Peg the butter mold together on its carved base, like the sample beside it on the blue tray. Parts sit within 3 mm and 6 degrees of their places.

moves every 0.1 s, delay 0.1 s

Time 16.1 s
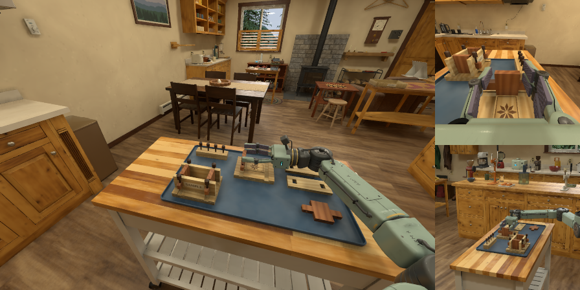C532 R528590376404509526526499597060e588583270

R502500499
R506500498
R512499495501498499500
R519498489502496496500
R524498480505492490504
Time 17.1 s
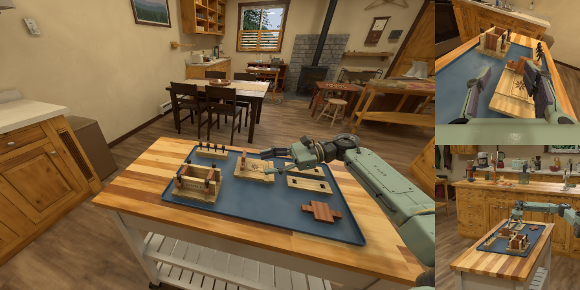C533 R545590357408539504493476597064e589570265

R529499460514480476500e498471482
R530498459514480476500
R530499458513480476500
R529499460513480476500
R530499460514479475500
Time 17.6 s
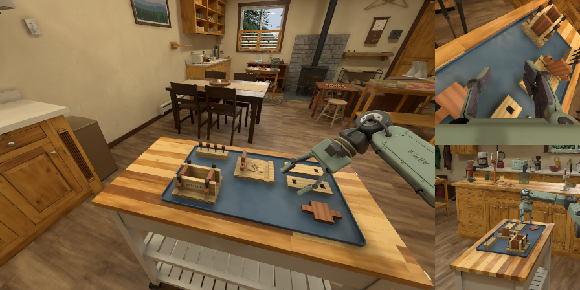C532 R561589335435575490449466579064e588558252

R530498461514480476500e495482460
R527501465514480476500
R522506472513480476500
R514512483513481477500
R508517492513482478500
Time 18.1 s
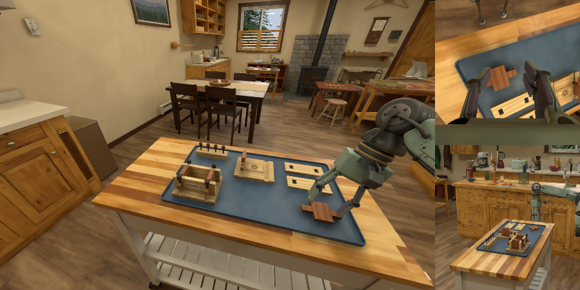C532 R574590318477597496413481546064e585553231

R503517498511485481500
R501513501507489487500
R500507501504494493500
R500503500
hold
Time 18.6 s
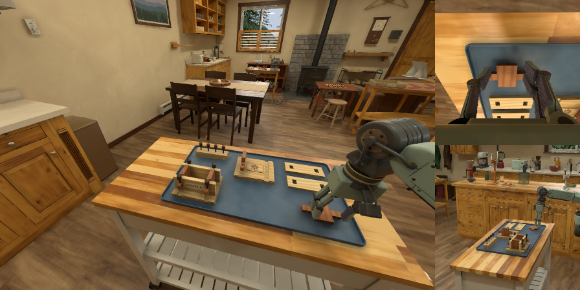C533 R575597317502600508403500525064e585556224

hold
R500503500
R500507500
R500513500e500502498
R500516500
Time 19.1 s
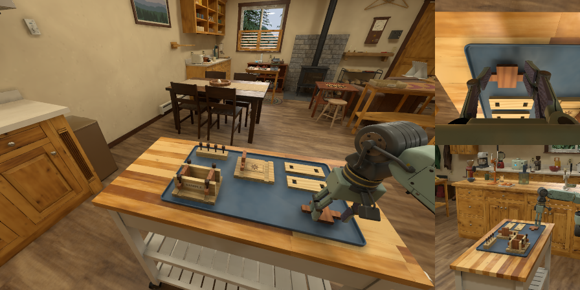C532 R575599317502600508403500525064e585557224

R500516499
R500512500
R500508500
R500504500
hold
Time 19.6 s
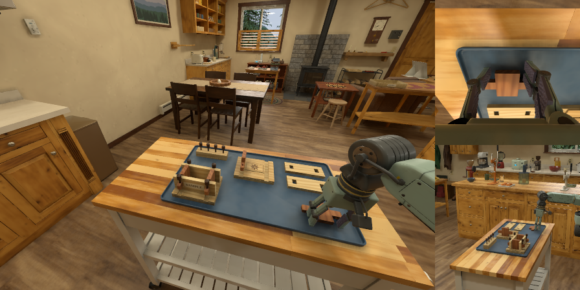C533 R575605317502600508403500525065e585559223

hold
R500500500500500499481
hold
hold
hold
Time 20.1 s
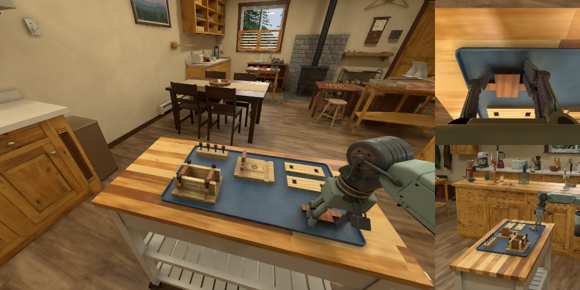C533 R575606317503600508403500525057e585559223

hold
hold
hold
R500500500500500500495
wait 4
R500496500500501501500
R500492500499502502500
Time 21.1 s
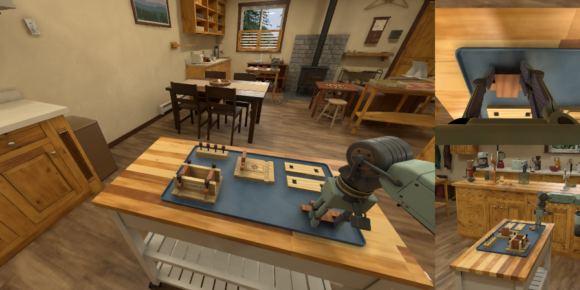C533 R575605317502600508403500526049e585559223

R500485500497505506500
R499480500494510510500
R497477503491515515500
R495477507488518520500
R490479519487520522500
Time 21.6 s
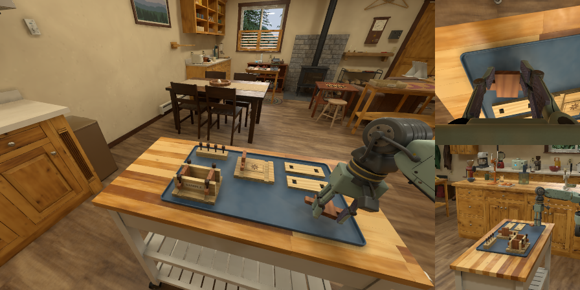C532 R574595318481598498413484546049e586554231

R484482531487521522500
R479485540487520521500
R477486544487520521500e500502550
R477487545487520521500e498505546
R478487545488521522500e498510540
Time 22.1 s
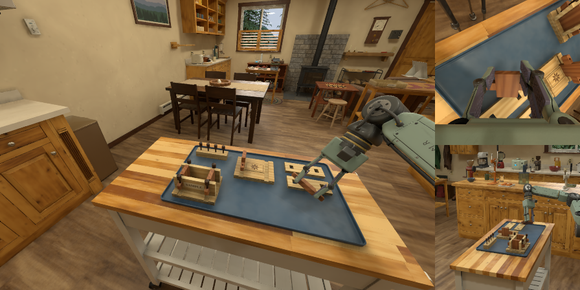C533 R564586338441580490446471579049e587555257

R480491542488521522500
R481495540488521522500
R482497537488521521500
R482498536488521522500
R484499534488521521500e503522506
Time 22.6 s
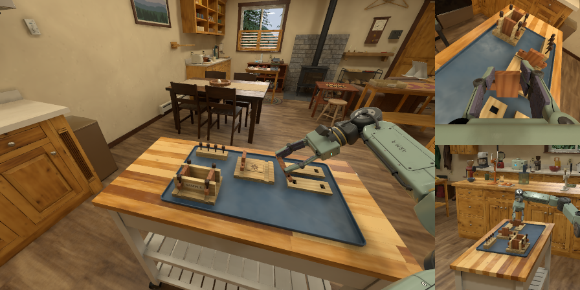C532 R554583360413549503491479597049e587565271

R486501532488520520500e503520501
R489504524490518518500e505520494
R493508515492515515500e506520488
R498508506495511510500e505513485
R500507501497506506500e503508488
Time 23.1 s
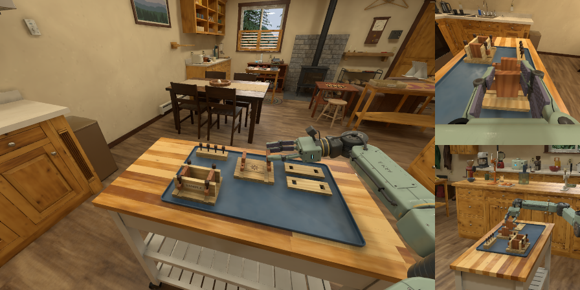C533 R549585371406524523523498597049e588574268

Re502505495
hold
hold
hold
R500498500
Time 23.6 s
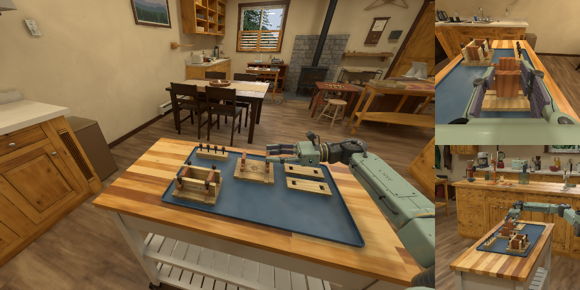C533 R549587371406522525525500597049e589577267

R500499500
R499503500
R499506500
R499505500
R499504500
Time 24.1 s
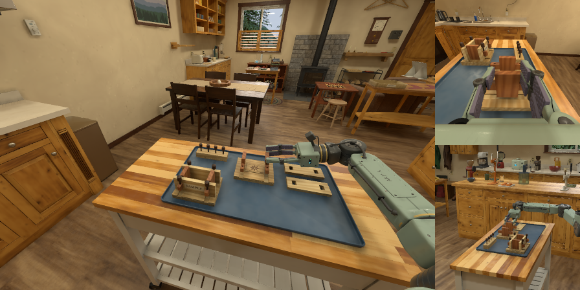C533 R549589371406522524525500597049e589578267

R500504500501500502500
R501504499501500504500
R503504499501500507500
R504504499502500508500
R504503499502500507500
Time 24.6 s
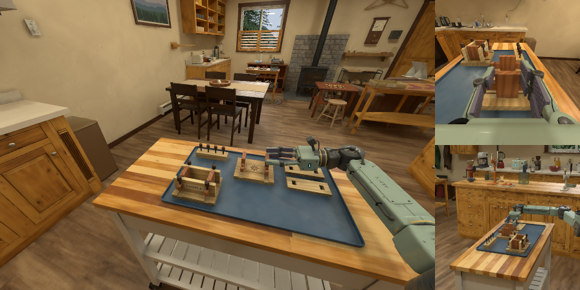C532 R550591370404514525525500597049e589584267

R503502499502500505500
hold
R501500500500500501500
R500500500
hold
hold
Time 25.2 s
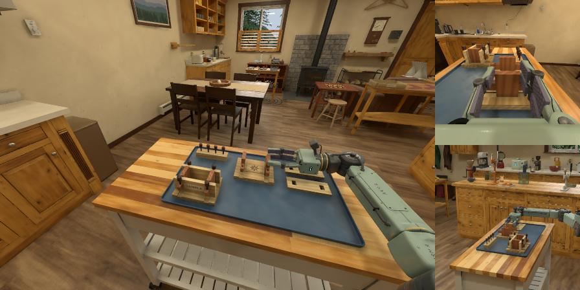C533 R550592370404509525525500597049e589587267

hold
R500501500
R500502500
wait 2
R500502500499500500511
hold
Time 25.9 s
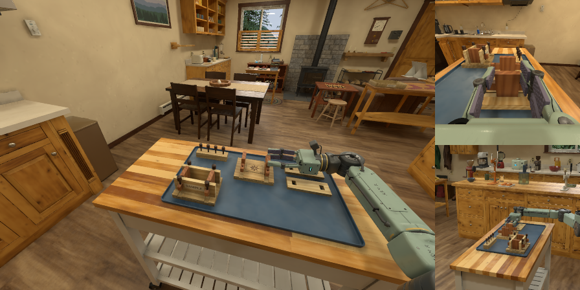C532 R550592370404508525525500597051e589587267

hold
hold
R501500500
R504500499
R510498498500500498500
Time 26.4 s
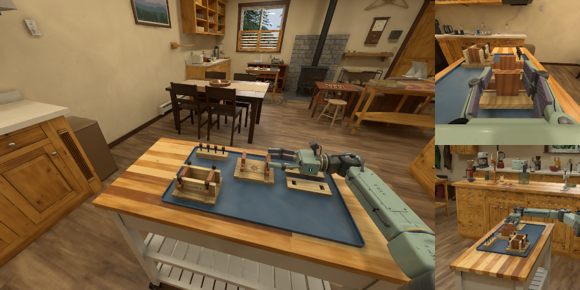C533 R551592370404509525525500597060e589587267

R518496496499500495500
R523494493498500490510e501475500
R525492492496500482500
R524494491494500475500
R520499490492500471500
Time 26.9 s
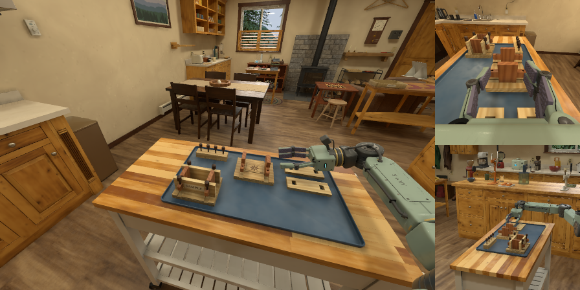C532 R562589366409533524525500597070e589573266

R518505489492500469500
R516508488492500469500e490452493
R516508488492500469500
R516508488492500470500e490466495
R516508488492499470500e494481495
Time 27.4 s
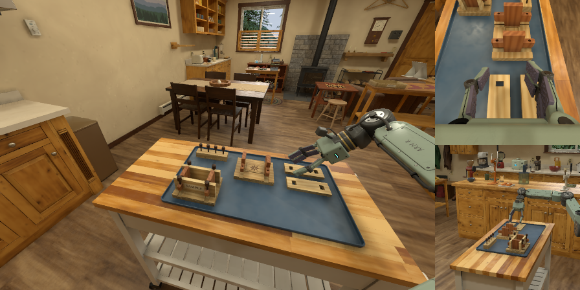C532 R571593360441579515525500597070e584550264

R516508488492499469500e497489496
R515508488493500469500e499496498
R515507489493500471500e499498500
R514506491494500475500e498496502
R511504493495500481500e499498503
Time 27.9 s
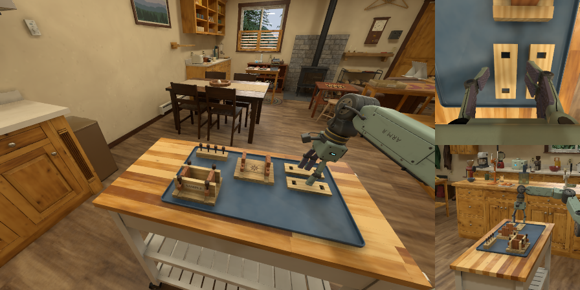C533 R579597354490599503525500597070e583547262

R506502496497500489500e501503503
R503501498
R501501499499500499500
hold
hold
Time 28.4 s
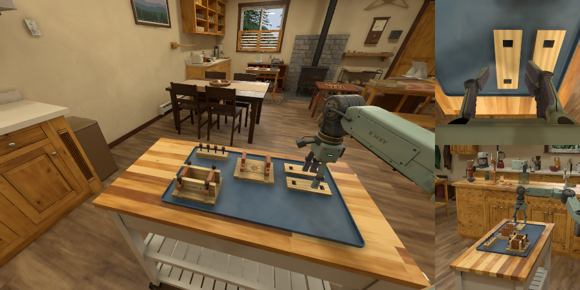C532 R581597353500600500525500597070e583548263

R499504500
R499508500
R500514500
R500518500
R500518500
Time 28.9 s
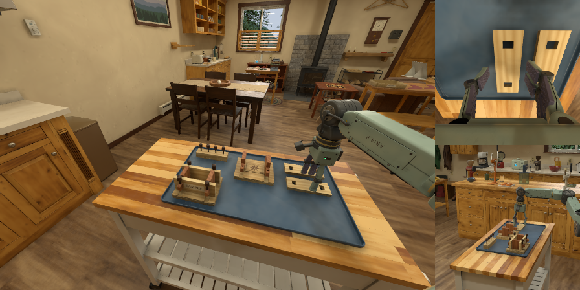C532 R581603353500600500525500597070e584550263

R500514501
R500509500
R500505500
hold
R500501500
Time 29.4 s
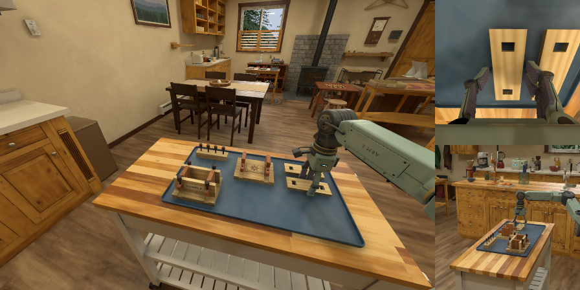C532 R581607353500600500525500597070e585552263

R500500500500500500480
hold
hold
hold
hold
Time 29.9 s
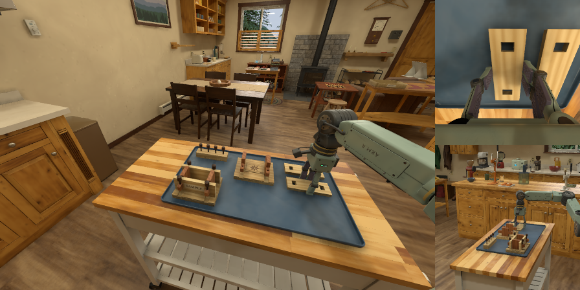C533 R581607353500600500525500597056e585552263

hold
R500499500500500500494
R500496500
R499490501
R496477502
R492465503
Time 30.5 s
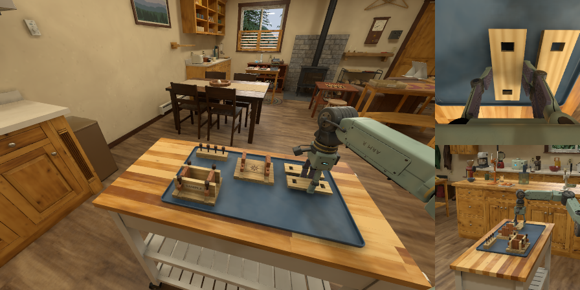C533 R580603353500600500525500597056e584550263

R487457505
R481456507
R471467511
R462481514
R454492517500500500500e493502525
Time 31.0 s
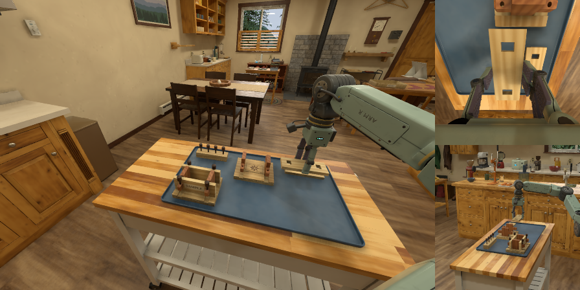C532 R568584358500600500525500597056e578541270

R450498519e493506528
R448501520
R450501519
R455502517
R462504515
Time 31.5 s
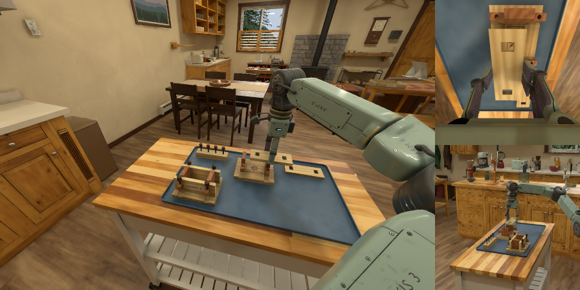C532 R542584368500600500525500597056e572542285

R476504510
R489503504
R497502501
hold
hold
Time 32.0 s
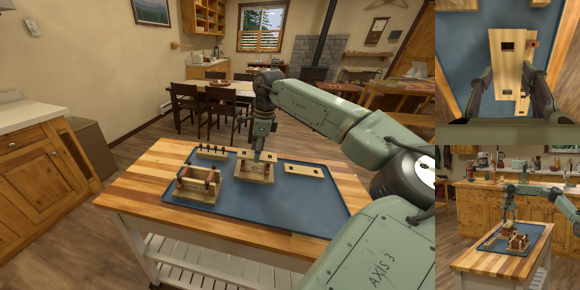C532 R535586371500600500525500597056e570542289

hold
R501500499
R501501500
R500503500
R500504500
R500504500
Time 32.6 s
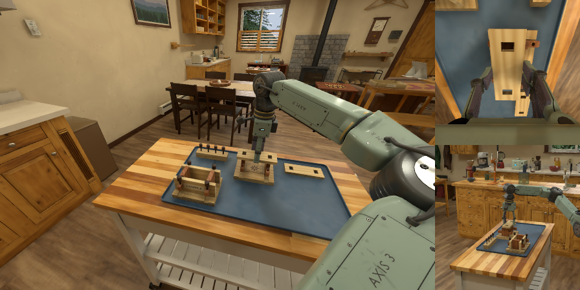C533 R535587371500600500525500597056e570542289

R500503500500500500514
hold
hold
hold
R500500500501500500500
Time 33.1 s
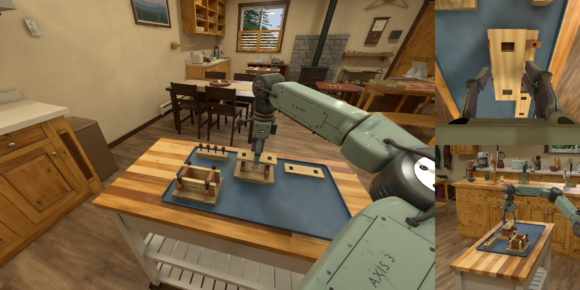C532 R535588371500600500525500597070e570543289

R500498499505500499500e507506494
R500496497510500498500e513510487
R499495495518500496500e520514477
R498493493525500494500e524517467
R498494491530500492500e523514459
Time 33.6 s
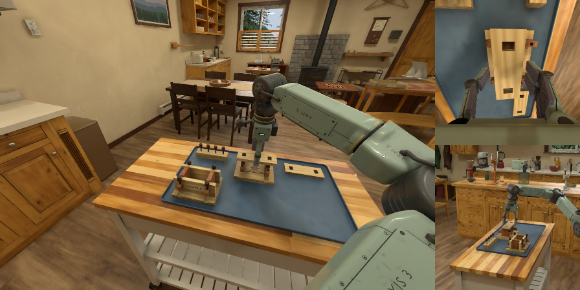C533 R535586369505598520525479595070e578548279

R499496491531501492500
R498499490531500492500
R497502490530500492500
R498505494526500493500
R499507500521499495481
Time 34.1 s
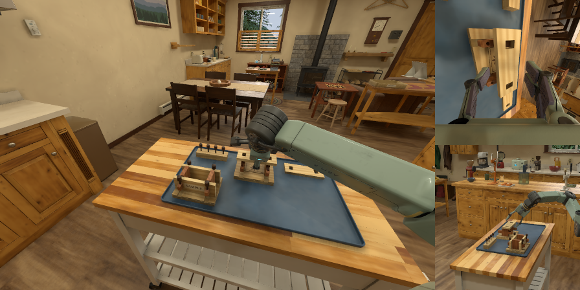C532 R534585364519570569518429568070e586554258

R501509507513499497500
R503511513
R503509513501500500500
R502506509
hold
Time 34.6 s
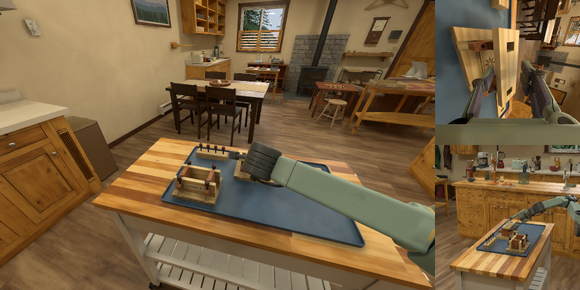C533 R535589369521557579515418555051e588560258

R501501501
hold
hold
R500498500
R500495500
R500491501500500499500
